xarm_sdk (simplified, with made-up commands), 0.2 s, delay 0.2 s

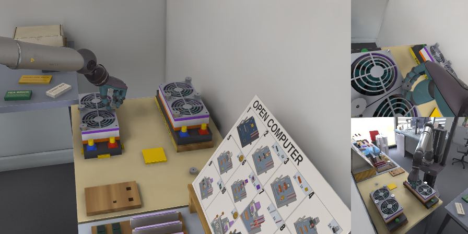R 571 201 99, -2 0 -100, 91 41 -1, 17, tips 16 31 125, 24 63 126, 7 63 126, -10 43 56, -22 42 51. Base. Camera 245 -1001 848, 36 76 -54, 91 -41 2
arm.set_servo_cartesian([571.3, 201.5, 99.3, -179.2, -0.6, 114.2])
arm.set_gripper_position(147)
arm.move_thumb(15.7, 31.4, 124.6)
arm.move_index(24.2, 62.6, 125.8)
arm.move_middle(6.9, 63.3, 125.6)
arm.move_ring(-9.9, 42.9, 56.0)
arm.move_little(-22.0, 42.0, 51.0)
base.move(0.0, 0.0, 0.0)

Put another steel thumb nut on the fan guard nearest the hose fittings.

arm.set_servo_cartesian([571.1, 201.9, 98.3, -179.9, 0.0, 72.8])
arm.set_gripper_position(18)
arm.move_thumb(16.3, 43.1, 121.4)
arm.move_index(22.5, 55.0, 123.6)
arm.move_middle(6.3, 57.0, 123.5)
arm.move_ring(-10.1, 42.8, 55.9)
arm.move_little(-21.6, 42.0, 50.9)
base.move(-0.1, -0.1, 0.0)
